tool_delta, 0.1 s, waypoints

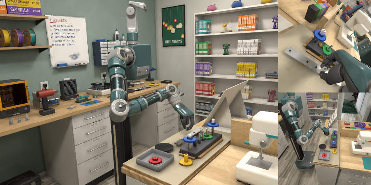R 244 468 1245, -1 100 1, 74 1 -67, 8, tips 16 36 124, 23 60 125, 6 59 125, -10 42 57, -22 41 51. Base. Camera 550, -1 20 98, 100 5 0

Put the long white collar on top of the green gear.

R502584455500500500492t500505499i500498499m500496499r500500500l500500500 B500500501
